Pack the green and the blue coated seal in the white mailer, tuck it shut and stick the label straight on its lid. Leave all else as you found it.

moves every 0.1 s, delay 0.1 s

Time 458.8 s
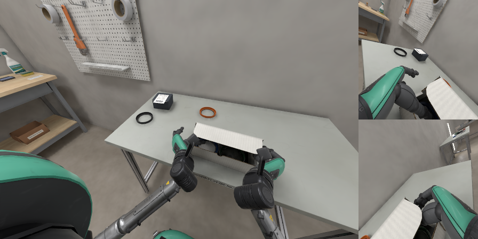C540 R568596321509539592600500490000t518539623i525552624m506551625r490543556l478542551e565607204 L505598341558541570577500436096t515513623i524396625m506394625r490460566l479461559e428607250

L462503525497505503500e461485511
L464501540495507504500e464483524
L468496545493509505500e466480534
L478488541492512506500
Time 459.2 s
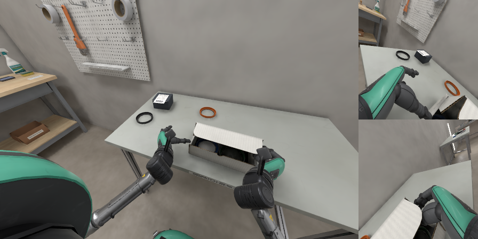C540 R568596321509539592600500490000t518539623i525552624m506551625r490543556l478542551e565607205 L490599348561546565573500431096t515513623i524395625m506394625r490460566l479461559e412601253

L492481531491514507500
L503476523490515508500
L509474518490515509500
L511473517490516509500
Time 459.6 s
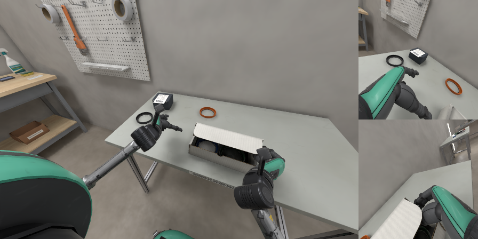C540 R568596321509539592600499490000t518539623i525552624m506551625r490543556l478542551e565607204 L485593361567558546559497419096t515512623i524395625m506394625r490460566l479461559e404592269

L512474517489516508500
L511474517489516508500
Ri493479489m498482488 L511474517490516508500
L513475517490516508500
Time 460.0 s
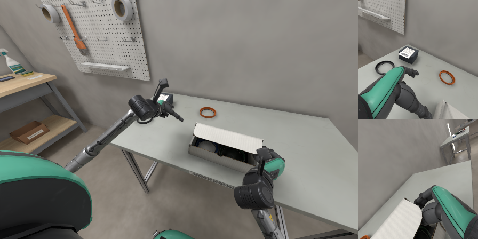C540 R568596321509539592600499490000t518539623i525552624m506551625r490543556l478542551e565607204 L490583367567571522541490409096t515512623i524395625m506394625r490460566l479461559e406584288

L515477516490515508500
L519481512490515508500
L525488508490516508500
L531495502490516508500
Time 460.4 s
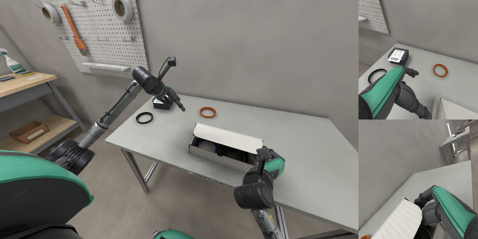C540 R568596321509539592600499490000t517539623i524552625m506551625r490543556l478542551e565607204 L495574371560580497522480404096t515512623i524395625m506394625r490460566l479461559e415576303

L538503497490516508500
L543508493490515508500
L547512491490515508500
L548513490490515508500
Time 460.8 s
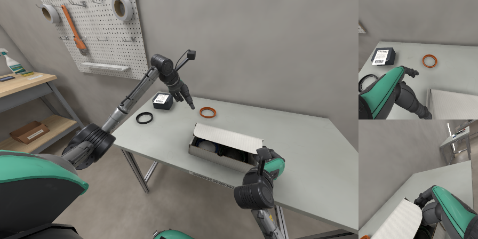C540 R568596321509539592600499490000t518539623i524552625m506551625r490543556l478542551e565607204 L509574370548583473503467405096t515512623i524395625m506394625r490460566l479461559e430571313

L548515490490515508500
L548514490491515507500
L548515489491515507500
L546515488491515507500e548474503
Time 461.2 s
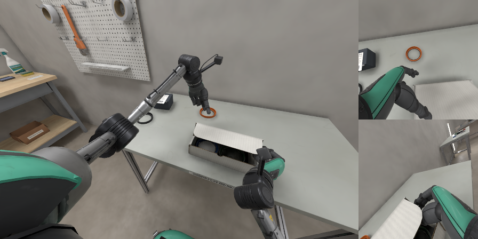C540 R568596321509539592600499490000t518539623i524552625m506551625r490543556l478542551e565607204 L528580365530582452487453412096t515512623i524395625m506394625r490460566l479461559e450565318

L543517489491514507500e546470500
L533519490493512506500e540476497
L521523489494510505500e530489493
L511525489495507504500e518499493
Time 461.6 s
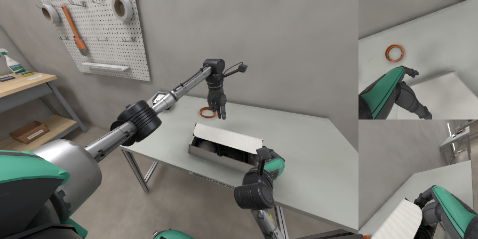C540 R568596321509539592600499490000t518539623i524552624m506551625r490543556l478542551e565607205 L544586359511577437475441423096t515512623i524395625m506394625r490460566l479461559e469554318

L506526489496506503500e512503494
L503521492497505503500
L501511496
L501503499
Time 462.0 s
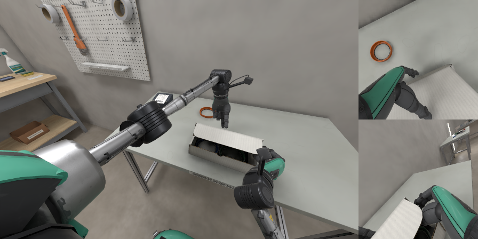C540 R568596321509539592600500490000t517539623i524552625m506551625r490543556l478542551e565607204 L547596354500573432471435430096t515512623i524395625m506394625r490460566l479461559e475554315

hold
Rt504540475i494478488
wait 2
L500501501
hold
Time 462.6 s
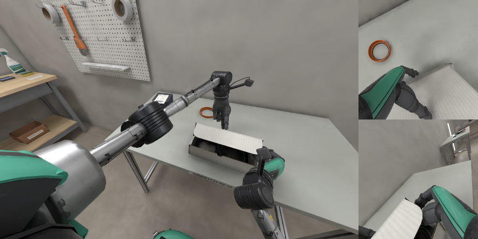C540 R568596321509539592600499490000t517539623i523552624m506551625r490543556l478542551e565607204 L547596354500573432471434430096t515512623i524395625m506394625r490460566l479461559e476554315

L501501502
hold
hold
hold
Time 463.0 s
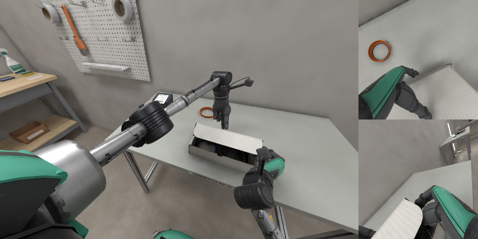C540 R568596321509539592600499490000t517539623i523552624m506551625r490543556l478542551e565607204 L548596354500573432471434430096t515512623i524395625m506394625r490460566l479461559e476554315

Rt502524489i497488495m499490494
Rt500502499i500499499m500499499
Rt500499500i500501500m500501500
Rt500499500i501501500m501502500 L500500500
Rt500499500i500502500m500502500
Rt500498500i500502500m500503500
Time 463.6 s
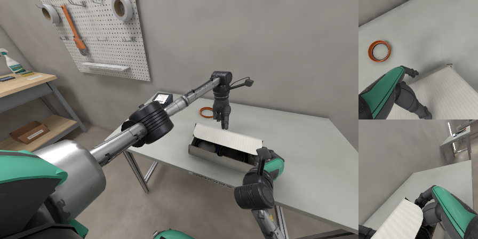C540 R567597321508540591600500491002t518537624i523554625m506553625r490543556l478542551e565607204 L547596354500573432471434430096t515512623i524395625m506394625r490460566l479461559e476554315

Rt499492500i500508500m500510500r500499502l500499501
Rt498494500i500509500m500511500r500500504l500498505
Rm500507500r500499505l500499504
Ri501502500m500502500r500499503l501499506
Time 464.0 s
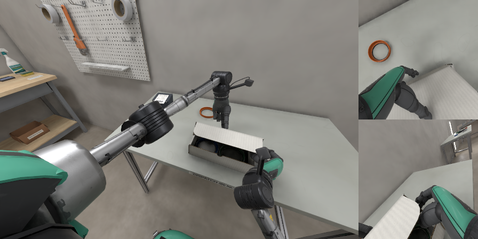C540 R567597321507541591600500492016t517531624i523562625m506562625r490542558l478540552e565607204 L547596354500573431471434430096t515513623i524395625m506394625r490460566l479461559e476554315

R498500493m500499500r500497504
R493500480l501499504 Lt500499500
R492500470499499499500t499500501r500499503l500500502
R497499468498498496500r500500502
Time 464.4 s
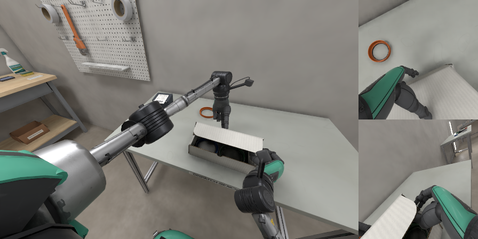C540 R566598318507541591600500492018t516530624i524564625m506564625r490540563l479539558e565606201 L547597354500573431472434430096t515513623i524395625m506394625r490460566l479461559e476554314

R508499476497496492500e522489475
R522499490495494487500r500500501e533486484
R529495503493492484500
R529487511492492483500
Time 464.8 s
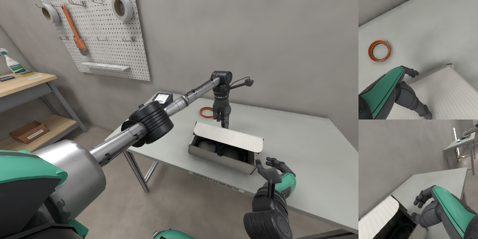C540 R569597308507544589599489498018t515530625i524564625m506563625r490540565l479539559e573602191 L547596354500573431471434430096t516512623i524395625m506394625r490460566l479461559e476554315

R523477515492492483500
R516465521493492483500e527491524
R511456526493491483500e525492534
R509451528492491484500e523491540 Lt500500499
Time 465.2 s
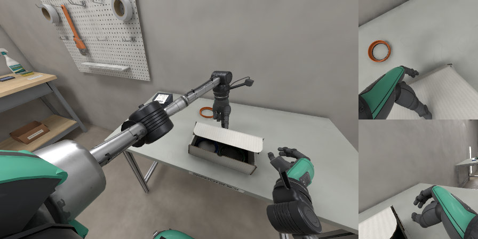C540 R578589314508552585593466512018t515531625i524564625m506563625r490540565l479539559e584598196 L547596354500573431471434430096t515512623i524395625m506394625r490460566l479461559e476554315

R507453527492492484500e521489540
R502456524493492483500e519487538 Lt499502499
R492465518493491483500 Lt499504498
R479476510493491483500
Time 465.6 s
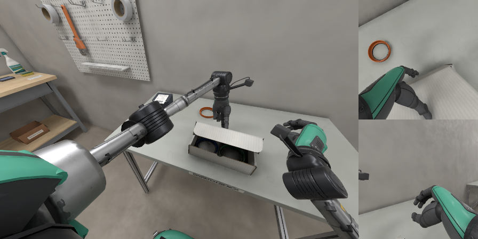C540 R581571325511558580581448527018t515531625i524564625m506563625r490540565l479539559e593594212 L547597354500573431472434430096t515512622i524395625m506394625r490460566l479461559e476554315

R465487503493491483500
R454496497493492483500
R447502493492492484500e491503520
R444504491492491484500e489503521
